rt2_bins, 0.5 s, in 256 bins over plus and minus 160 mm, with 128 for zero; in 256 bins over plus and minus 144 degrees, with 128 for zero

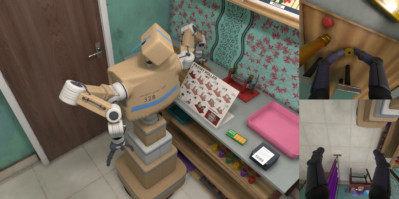R 273 -383 229, 0 0 -100, 0 100 0, 126, tips 0 -74 146, 0 74 147. L -202 654 25, 0 -1 -100, 39 -92 1, 22, tips 0 20 146, 0 -19 147. Base. Camera 961 -687 1345, -58 42 -69, 60 80 -2

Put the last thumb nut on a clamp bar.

0 128 128 128 128 128 128 0 128 128 128 128 128 128 129 129 167 128 128 128 245 128 121 125 128 137 124 128 128 128
